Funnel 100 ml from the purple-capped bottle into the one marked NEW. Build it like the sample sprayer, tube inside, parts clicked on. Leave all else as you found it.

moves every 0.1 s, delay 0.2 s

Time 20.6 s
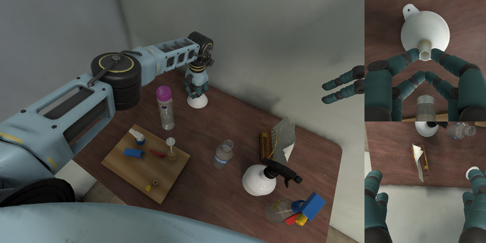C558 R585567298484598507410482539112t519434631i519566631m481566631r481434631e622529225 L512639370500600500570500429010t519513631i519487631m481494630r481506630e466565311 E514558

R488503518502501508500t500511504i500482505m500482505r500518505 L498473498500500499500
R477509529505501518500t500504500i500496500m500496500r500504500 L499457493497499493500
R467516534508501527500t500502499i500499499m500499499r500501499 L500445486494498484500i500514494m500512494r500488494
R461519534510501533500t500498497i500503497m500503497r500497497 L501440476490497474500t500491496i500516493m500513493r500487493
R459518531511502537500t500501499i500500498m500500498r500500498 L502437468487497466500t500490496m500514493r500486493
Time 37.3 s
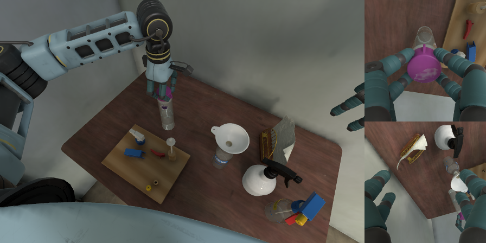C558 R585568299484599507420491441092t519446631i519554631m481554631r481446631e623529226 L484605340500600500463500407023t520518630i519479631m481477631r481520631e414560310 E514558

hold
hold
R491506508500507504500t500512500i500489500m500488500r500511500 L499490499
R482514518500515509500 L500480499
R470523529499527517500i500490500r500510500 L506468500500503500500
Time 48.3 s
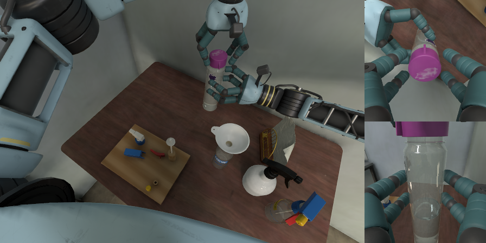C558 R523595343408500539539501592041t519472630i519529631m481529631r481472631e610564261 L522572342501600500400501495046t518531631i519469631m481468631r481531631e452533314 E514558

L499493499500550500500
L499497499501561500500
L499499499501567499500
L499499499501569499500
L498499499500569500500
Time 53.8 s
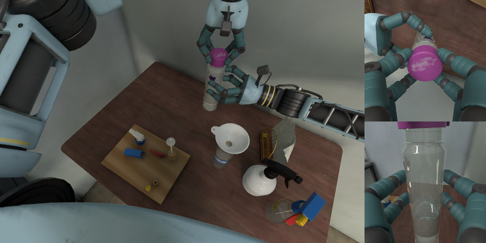C558 R523595342408500538538500592041t519471630i519528631m481529630r481472631e610563261 L522572343501600500402501519029t519522630i519477630m481483630r481517630e452531314 E514558

R501505498502498499500 L498485498
R503509496505496498500 L494473497500502500500
R507510492511493496500 L476468494501507499500
R510507488517490494500 L454473491502512498500i501546469m501541472r501459471
R512504487522488494500 L434484488503518497500
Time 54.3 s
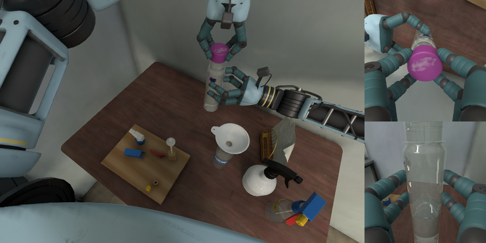C558 R524597342407500536536497593041t519471630i519528631m481529630r481472631e610564261 L522567342501600500402501520029t519522630i519477630m481483630r481517630e452530313 E514558

R511503487524487494500 L424494487503522496500e419505494
R511502488525486495500 L420502486504526496500
R512501488525486495500 L420506486505528496500
R513501487525486496500 L420508485505529497500
R513501487525487497500 L421509485506528498500
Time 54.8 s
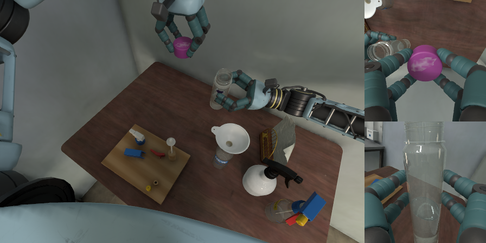C558 R529599337402499521520467592041t519471630i519528631m481528630r481472631e610565262 L497563339507600504411504545029t519522630i519477630m481483630r481517630e427529312 E514558

R512501487522488498500 L421510485506527499500
R511501488518490499500 L423509485506524499500
R508500491512493500500 L432509486504519499500
L445507489503514500500i501546469m501541472r501459471
R502499497 L464505492i501546469m501541472r501459471
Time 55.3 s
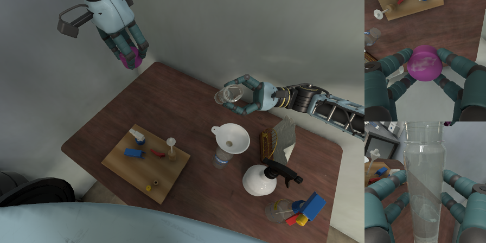C558 R534600332400499504504440580041t519471630i519528631m481528630r481471631e608567263 L466566334513599510433502574029t519522630i519477630m481483630r481517630e397538298 E514558

Li501546469m501541472r501459471
L494501498500502501500i501546469m501541472r501459471
Li501546469m501541472r501459471
L500499499i501546469m501541472r501459471
Li501546469m501541472r501459471
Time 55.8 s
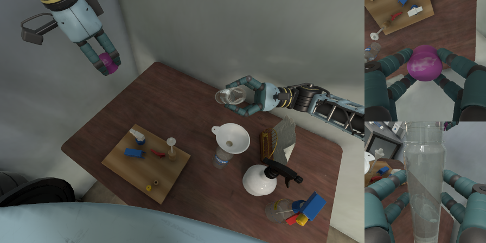C558 R535600332400498502502437578041t519471630i519528631m481528630r481471631e608567264 L455568332515598510440501580029t519522630i519477630m481483630r481517630e387542287 E514558

Li501546468m502541472r502459471
Li501546468m502541472r502459471
L500499498i502546468m502541472r502459471
R501498498 Li502546468m502541472r502459471
Li502546468m502541472r502459471
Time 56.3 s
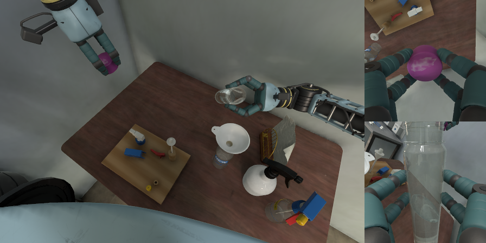C558 R535600331400498502502437578041t519471630i519528631m481528630r481471631e608567264 L455568332514598510441500580029t519522630i519477630m481483630r481517630e387542287 E514558

Li502546468m502541472r502459471
R500499498 Li502546468m502541472r502459471
Li502546468m502541472r502459471
Li502546468m502540472r502459471
R500499499504500500500 Li502546468m502540472r502459471
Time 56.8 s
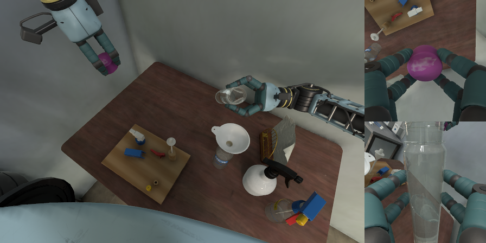C558 R535600331400498502502437578041t519471630i519528631m481528630r481471631e608567263 L455568332514598510441500580029t519522630i519477630m481483630r481517630e387542287 E514558

R500499499511500500500 Li502546468m502541472r502459471
R500499498517499500500 Li502546468m502541472r502459471
R500499497521499500500 Li502546468m502540472r502459471
R500500495522499500500 Li502546468m502540472r502459471
R500500494521500500500e501501498 Li502546468m502540472r502459471
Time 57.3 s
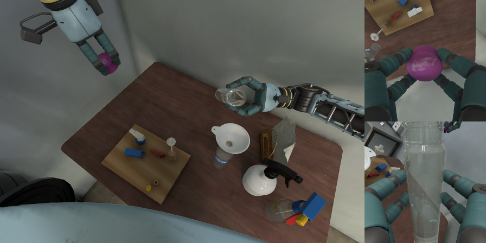C558 R535600331400498501502429570041t519471630i519528631m481528630r481471631e608567263 L455568332514598510441500580029t519522630i519477630m481483630r481517630e387542287 E514558

R500501493520500499500 Li502546468m502540472r502459471
R500501492519500499500 Li502546468m502540472r502459471
R500502492518500499500 Li502546468m502540472r502459471
R500502491517500499500 Li502546468m502540472r502459471
R500502491516500500500 Li502546468m502540472r502459471
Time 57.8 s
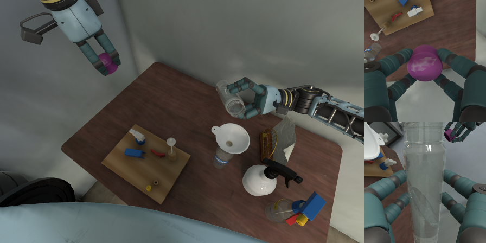C558 R535600329400499500501412548041t519471630i519528631m481528630r481471631e609568262 L455568331514598510441500580029t519522630i519477630m481483630r481517630e387542287 E514558

R500502491514500500500 Li502546468m502540473r502459472
R500501492513500500500 Li502546468m502540473r502459472
R500500493511500500500 Li502546468m502540473r502459472
R500499495510500499500 Li502546468m502540473r502459472
R500498497508500499500t500534485m500452472r500549472 Li502546468m502540473r502459472
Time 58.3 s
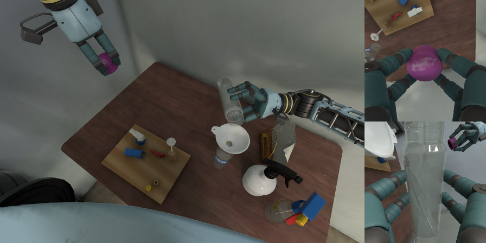C558 R535602326400499500501405530041t519471630i519528631m481528630r481471631e610570259 L455568332514598510441501580029t519522630i519477630m481483630r481517630e387542287 E514558

R500497498507500500500 Li502546468m502540473r502459472
R500497498505500500500 Li502546468m502540473r502459472
R500497498504500500500 Li502546468m503540473r502459472
R500497499504500500500 Li502546468m503540473r503459472
R500497499 Li502546468m503540473r503459472
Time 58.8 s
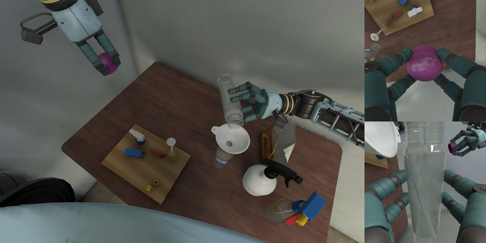C558 R535601326400499500501402520041t519471630i519528631m481528630r481472631e611570258 L455568332514598510441500580029t519522630i519477630m481483630r481517630e387542287 E514558

R500497499504500500500 Li502546468m503540473r503459472
Li502546468m503540473r503459472
R500498498504500500500 Li503546468m503540473r503459472
R500498498 Li503546468m503540473r503459472
R500498498503500500500 Li503546468m503540473r503459472
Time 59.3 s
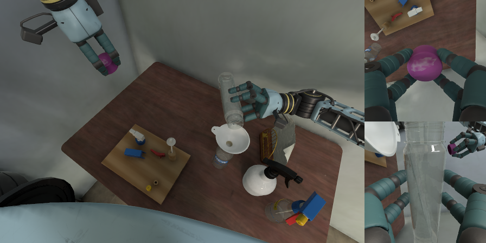C558 R535600326400500500501401516041t519471630i519528631m481528630r481472631e611570258 L455568332514598510441500580029t519522630i519477630m481483630r481517630e387542287 E514558

Li503546468m503540473r503459472
Li503546468m503540473r503459472
Li503546468m503540473r503459472
R500499499501500500500 Li503546468m503540473r503459472
Lt498470485i503546468m503540473r503459472
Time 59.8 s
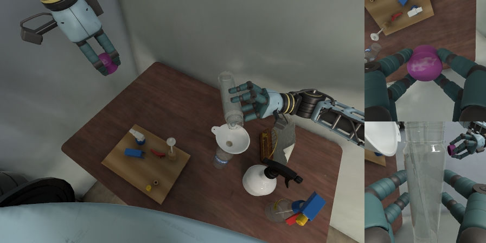C558 R535600325400500500500401513041t519471630i519528631m481528630r481472631e611570258 L455568332514598510441500580029t519522630i519477630m481483630r481517630e387542287 E514558

Li503546468m503540473r503459472
Li503546467m503540473r503459472
Li503546467m503540473r503459472
R500498499501500500500 Li503546467m503541473r503459472
Li503546467m503540473r503459472
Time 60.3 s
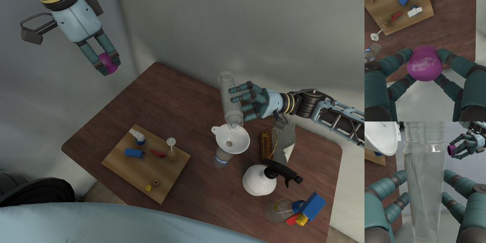C558 R535600326400500500500401513041t519471630i519528631m481528630r481472631e611570258 L455568332514598510441500580029t519522630i519477630m481482630r481517630e387542287 E514558

Li503546467m503540473r503459472
Li503546467m503540473r503459472
Li503546467m503540473r503459472
R500499498501500500500 Li503546467m503540473r503459472
Li503546467m503540473r503459472
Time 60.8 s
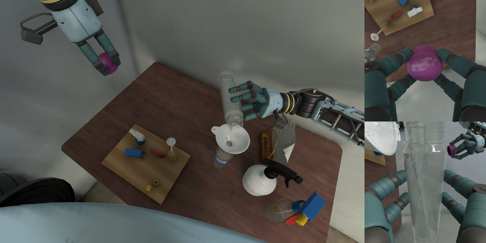C558 R535600326400500500500401513041t519471630i519528631m481528630r481472631e611570258 L455568332514598510441500580029t519522630i519477630m481482630r481517630e387542287 E514558

Li503546467m503540473r503459472
Li503546467m503540473r503459472
Li503546467m503540473r503459472
R500499499501500500500 Li503546467m503540473r503459472
Li503546467m503540473r503459472
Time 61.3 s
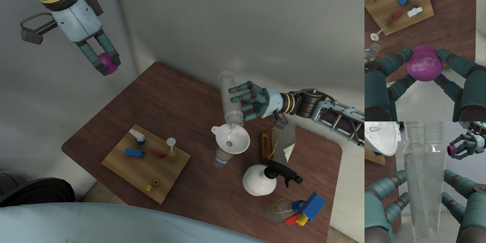C558 R535600325400500500500401512041t519471630i519528631m481528630r481472631e611570258 L455568332514598510441500580029t519522630i519477630m481482630r481517630e387542287 E514558

Li503546467m503540473r503459472
Li503546467m503540473r503459472
R500498499501500500500 Li503546467m503540473r503459472
Li503546467m503540473r503459472
Li503546467m503540473r503459472
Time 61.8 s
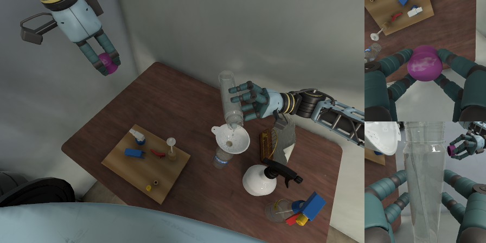C558 R535600326400500500500401512041t519471630i519528631m481528630r481472631e611570258 L455568332514598510441500580029t519522630i519477630m481482630r481517630e387542287 E514558

Li503546467m503540473r503459472
Li503546467m503540473r503459472
R500499498501500500500 Li503546467m503540473r503460472
Li503546467m503540473r503460472
Li503546467m503540473r503460472
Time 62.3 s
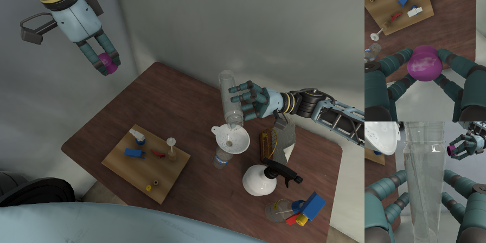C558 R535600326400500500500401511041t519471630i519528631m481528630r481472631e611570258 L455568332514598510441500580029t519522630i519477630m481482630r481517630e387542287 E514558

Li503546467m503540473r503459472
R500499499 Li503546467m503540473r503459472
R500499499501500500500 Li503546467m504540473r503460472
Li503546466m504540473r503460472
Li503546466m504540473r503460472
